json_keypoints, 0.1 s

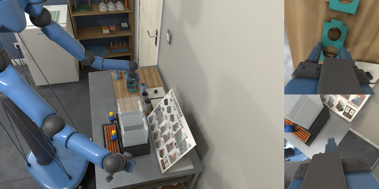R 684 -332 199, 24 52 -82, 91 -42 0, 0. L 559 405 29, -5 12 -99, 94 35 -1, 61. Base. Camera 785 -861 1194, -8 71 -70, 99 14 3
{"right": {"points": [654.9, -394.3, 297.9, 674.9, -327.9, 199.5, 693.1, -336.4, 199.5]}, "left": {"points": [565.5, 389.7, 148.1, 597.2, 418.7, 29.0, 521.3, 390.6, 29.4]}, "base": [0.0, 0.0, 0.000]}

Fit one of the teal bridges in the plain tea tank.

{"right": {"points": [654.8, -394.4, 298.0, 674.7, -328.0, 199.6, 693.0, -336.5, 199.6]}, "left": {"points": [568.4, 372.8, 179.6, 598.1, 401.6, 60.8, 527.0, 375.9, 60.8]}, "base": [0.0, -0.1, 0.000]}
